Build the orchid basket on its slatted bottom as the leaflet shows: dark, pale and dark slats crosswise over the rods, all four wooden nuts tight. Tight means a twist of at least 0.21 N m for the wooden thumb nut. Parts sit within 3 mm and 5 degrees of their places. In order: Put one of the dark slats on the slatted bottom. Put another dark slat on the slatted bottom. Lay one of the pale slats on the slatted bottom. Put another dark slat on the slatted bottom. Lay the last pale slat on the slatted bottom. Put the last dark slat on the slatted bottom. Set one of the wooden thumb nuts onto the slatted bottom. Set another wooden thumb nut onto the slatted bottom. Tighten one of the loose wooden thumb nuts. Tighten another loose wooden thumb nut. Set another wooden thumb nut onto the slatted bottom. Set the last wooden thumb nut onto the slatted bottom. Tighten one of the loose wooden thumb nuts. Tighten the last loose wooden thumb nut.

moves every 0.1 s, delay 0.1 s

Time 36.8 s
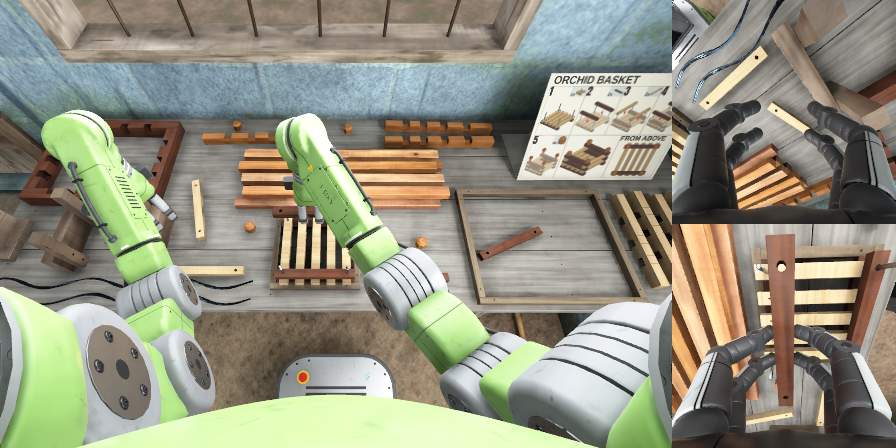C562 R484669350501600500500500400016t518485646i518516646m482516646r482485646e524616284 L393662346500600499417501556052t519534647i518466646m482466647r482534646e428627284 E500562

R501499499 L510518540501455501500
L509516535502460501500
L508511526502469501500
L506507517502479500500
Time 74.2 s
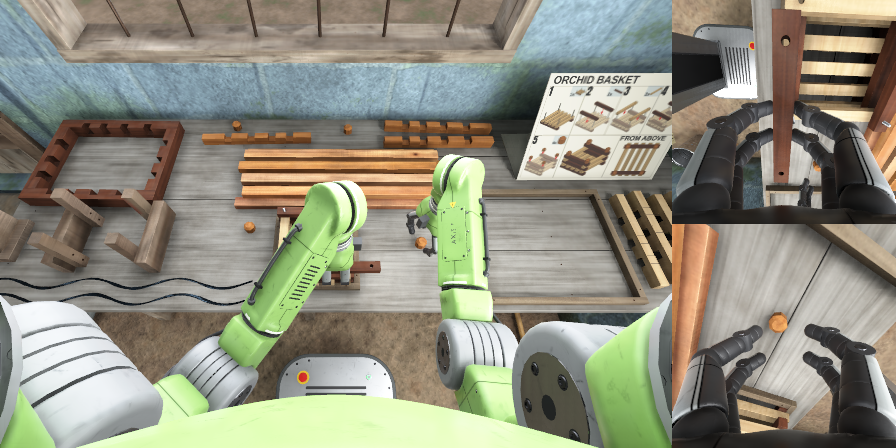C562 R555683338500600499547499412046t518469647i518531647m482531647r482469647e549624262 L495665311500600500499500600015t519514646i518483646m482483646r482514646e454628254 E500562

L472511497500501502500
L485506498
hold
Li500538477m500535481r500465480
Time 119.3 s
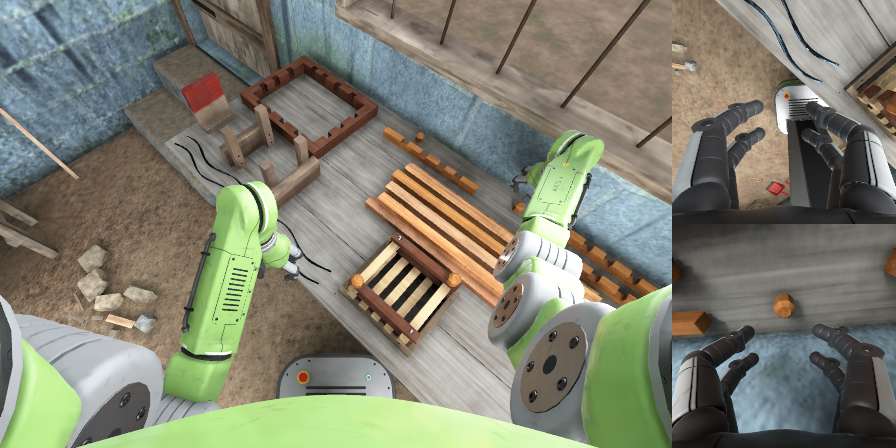C562 R638685373526594523434500575064t519460646i518540647m482539646r482460646e579622294 L465665311500600500600500491046t519531646i518469647m482469647r482531646e446618238 E500562

hold
R498499499
hold
R498498500
hold
R499499499
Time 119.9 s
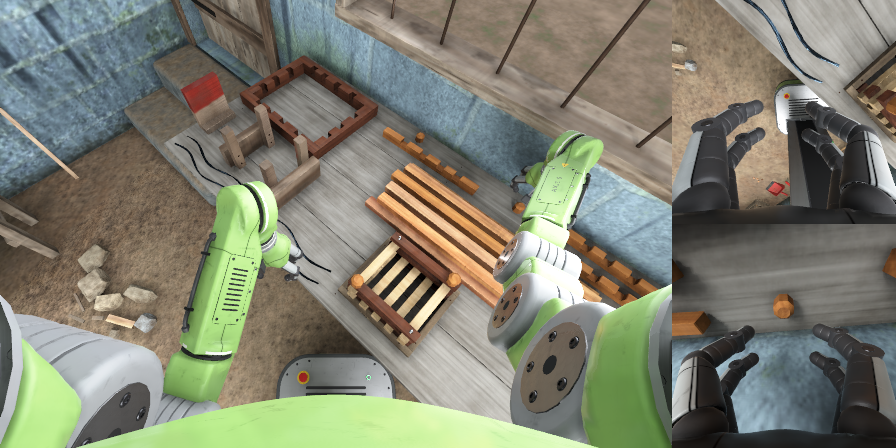C562 R637685373526594523434500575064t519460646i518540647m482539646r482460646e579622294 L465665311500600500600500491046t519531646i518469647m482469647r482531646e446618238 E500562

hold
R499503498t500505500i500494500m500495500r500506500e500508500 Le500504502
R498510498t500511500i500489500m500489500r500511500
R498518498t500512500i500488500m500488500r500512500
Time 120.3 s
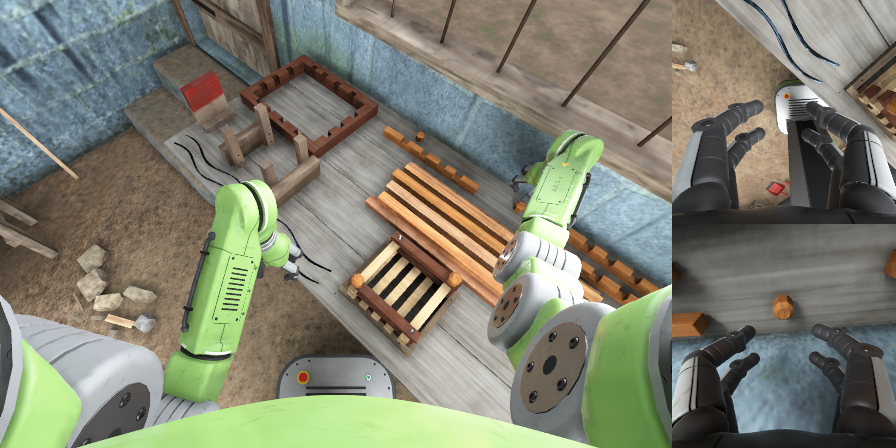C562 R637685373526594523434500575058t519463646i518537647m482537646r482463646e579621294 L465664311500600500600500491046t519531646i518469647m482469647r482531646e446617238 E500562

R499520499t500511500i500488500m500488500r500512500
R498521498500499500500t500511500i500488500m500489500r500512500
R499515499t500511500i500487500m500489500r500512500
R499510499t500502500i500498499m500498500r500502500
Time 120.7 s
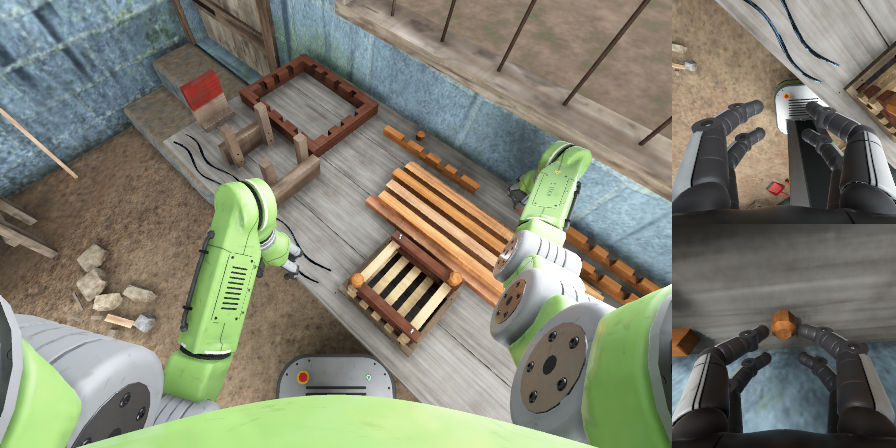C562 R637694373525594523434500575028t519478646i518522647m482522646r482478647e579622295 L465663311500600500600500491046t519531646i518469647m482469647r482531646e446617238 E500562

Rt500506497i500488495m500490496r500510496
Rt500516493i500474488m500477490r500522489
R499498499t500525488i500464481m500467482r500533482
Ri500466482m500476486r500524486
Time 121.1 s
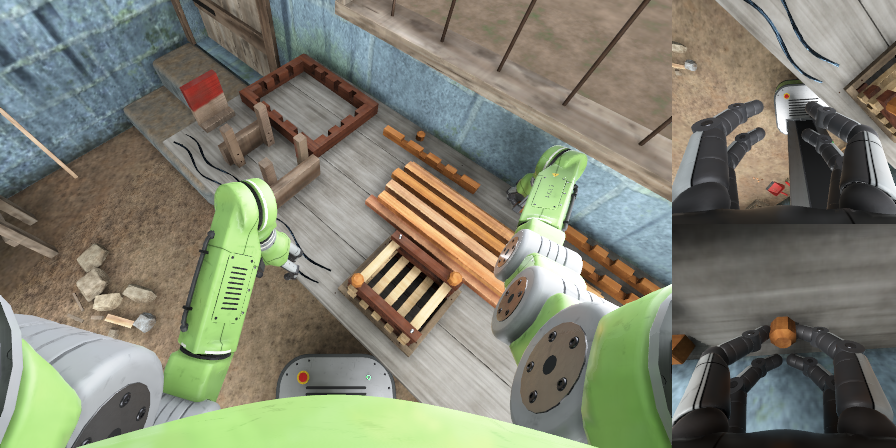C562 R637696373525594523434500575022t519480646i518518645m482506641r482494640e579622295 L465663311500600500600500491046t519531646i518469647m482469647r482531646e446617238 E500562

Rt500527488i500464482m500479489r500521489
hold
Ri500464481
hold
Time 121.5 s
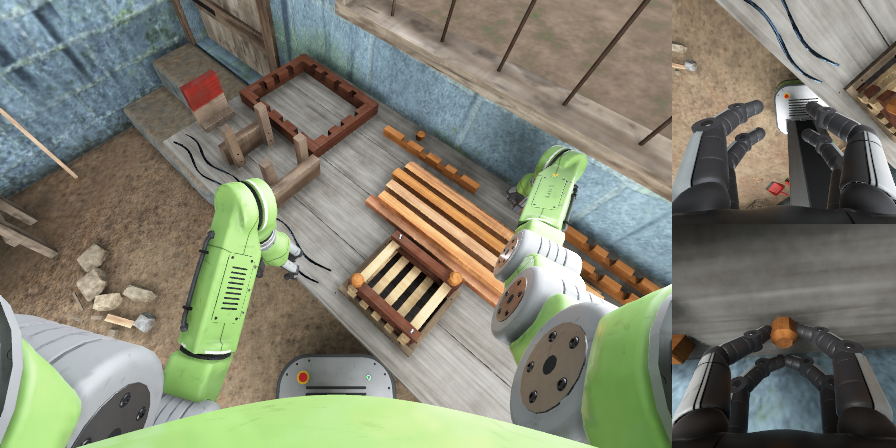C562 R637696373525594523434500575021t519482645i518519646m482505641r482495641e579622295 L465663311500600500600500491046t519531646i518469647m482469647r482531646e446617238 E500562

hold
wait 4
R495486498498495499500
R489474497496488498500
R478473494491475497500
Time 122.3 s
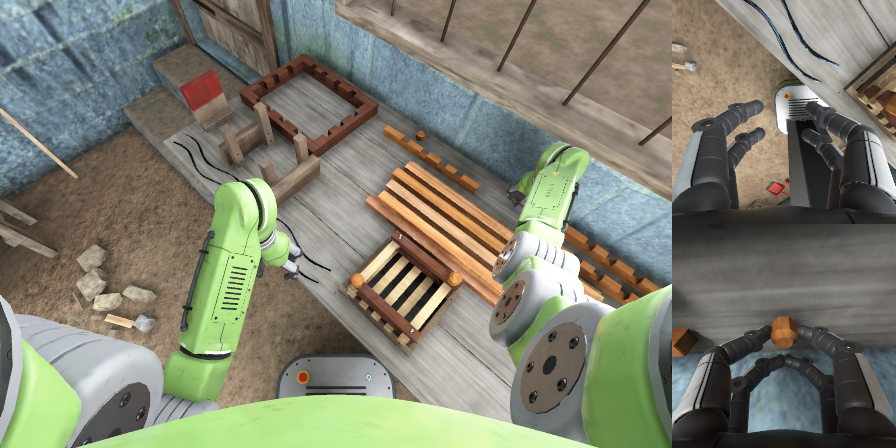C562 R636692372525594523430502571021t519482645i518519646m482505642r482495641e578622294 L465663311500600500600500491046t519531646i518469647m482469647r482531646e446617238 E500562

R468477491487462496500
R463480490486456495500
R463484490486454496500
R463486491486454497500
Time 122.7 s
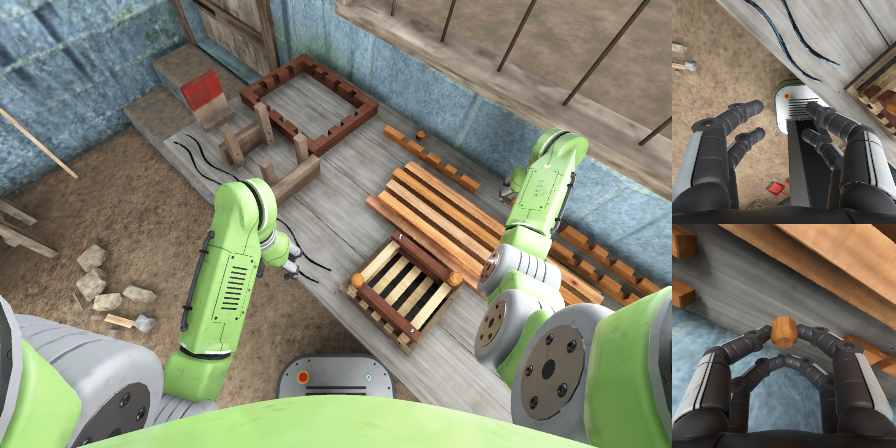C562 R622683369520596518404516521021t519482645i518519646m482505642r482495641e573626291 L465663311500600500600500491046t519531646i518469647m482469647r482531646e446617238 E500562

R463486491487454498500
R463486490488454498500
R462486490489453499500
R462486490490453500500
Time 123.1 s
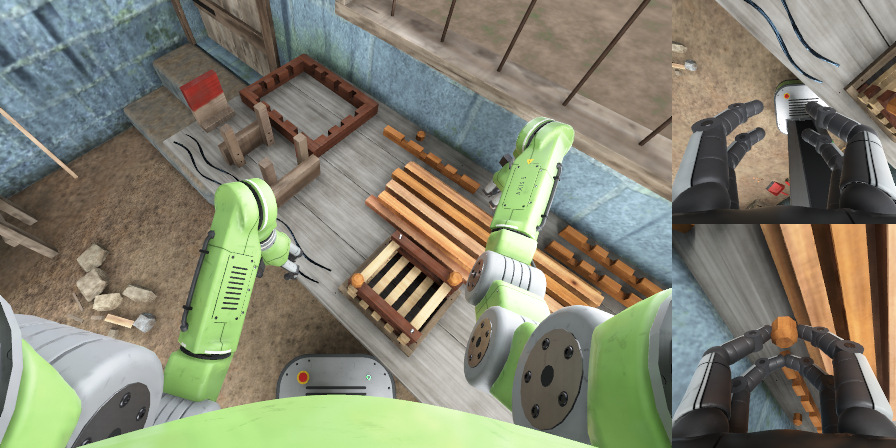C562 R606677365513598512414518452021t519482645i518519646m482505642r482495641e567627288 L465663311500600500600500491046t519531646i518469647m482469647r482531646e446617238 E500562

R463486490490453501500
R463486491491453502500
R463486491492453502500
R465487491493455503500
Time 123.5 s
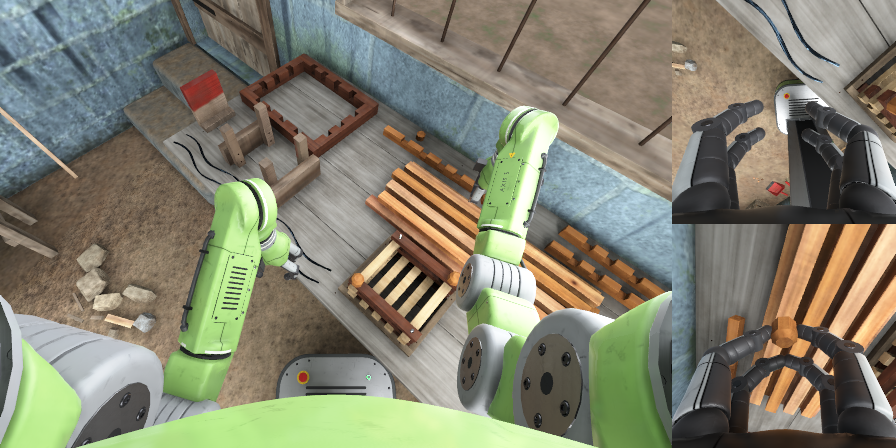C562 R591671361506600506467508406021t519482645i518519646m482505642r482495641e562626287 L465663311500600500600500491046t519531646i518469647m482469647r482531646e446617238 E500562

R468488491494459503500
R475491493496469503500
R484494495498479502500
R492497497499489502500
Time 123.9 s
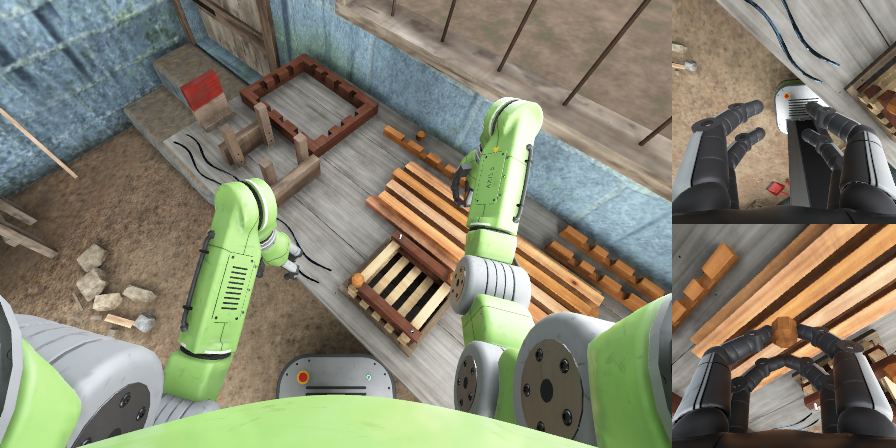C562 R578667358501600501523500403021t519482645i518519646m482505642r482495641e558622285 L465663311500600500600500491046t519531646i518469647m482469647r482531646e447617238 E500562

R497498499499497501500
R500499499
hold
hold
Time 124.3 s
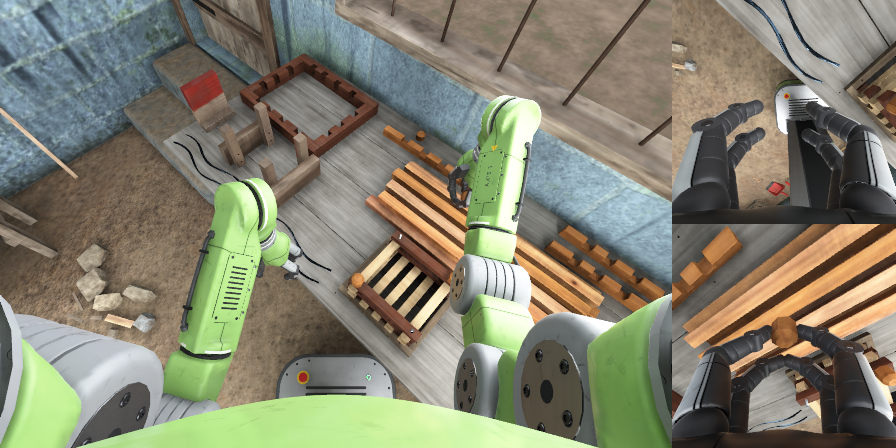C562 R577667358500600500525500403021t519482645i518519646m482505642r482495641e558622285 L465663311500600500600500491046t519531646i518469647m482469647r482531646e446617238 E500562

hold
B500501498
B500503493
B501506485
B502510477
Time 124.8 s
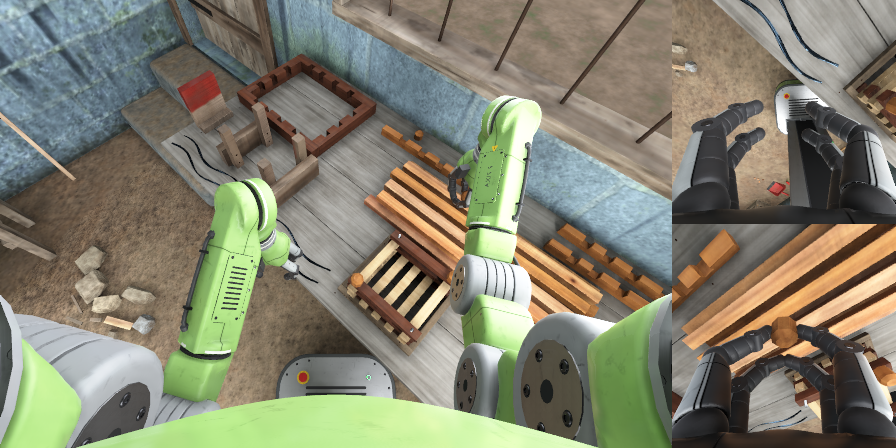C562 R577667358500600500525500403021t519482645i518519646m482505642r482495641e557622286 L465663311500600500600500491046t519531646i518469647m482469647r482531646e446617238 E500562

B502513469
B502516462
B503519455
B504522449
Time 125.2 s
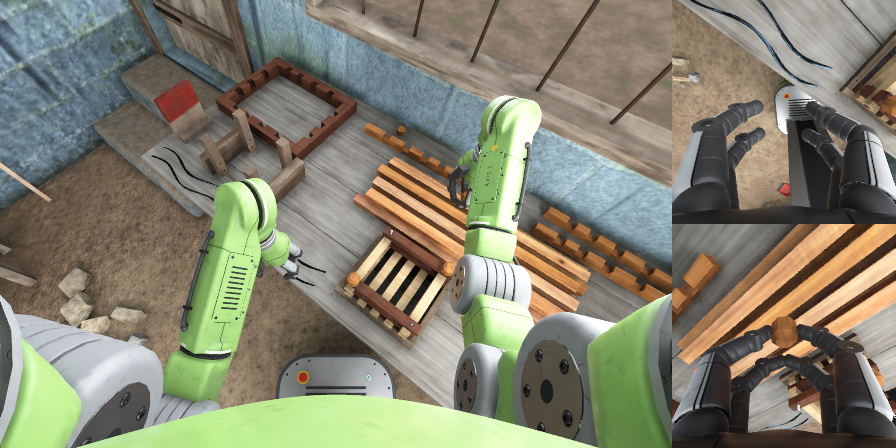C562 R577667358500600500525500403021t519482645i518519646m482505642r482495641e558622286 L465663311500600500600500491046t519531646i518469647m482469647r482531646e447617237 E500562

B504525443
B505527438
B505528432
B506530428
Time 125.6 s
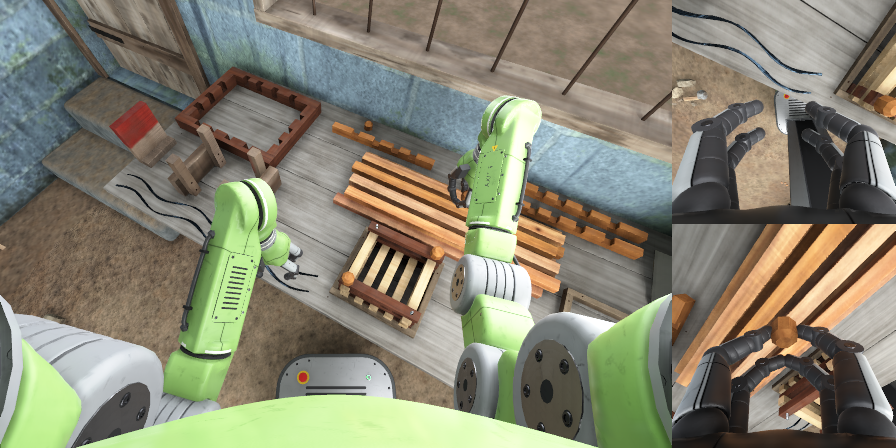C562 R577667358500600500525500403021t519482645i518519646m482505642r482495641e558622287 L465663311500600500600500491046t519531646i518469647m482469647r482531646e448617237 E500562

B506532425
B506533422
B507534419
R499499499 B507534418
